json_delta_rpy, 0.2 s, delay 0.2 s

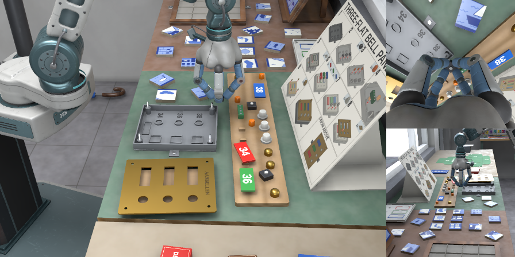R 566 122 71, 0 0 -100, 95 31 0, 18, tips 0 -17 158, 19 0 157, 0 20 157, -19 0 157. Base. Camera 890 -866 725, -30 75 -59, 93 35 -3

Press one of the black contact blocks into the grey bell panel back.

{"arm": {"position": {"x": -4.7, "y": -41.2, "z": -16.2}, "grip": 0.02}}
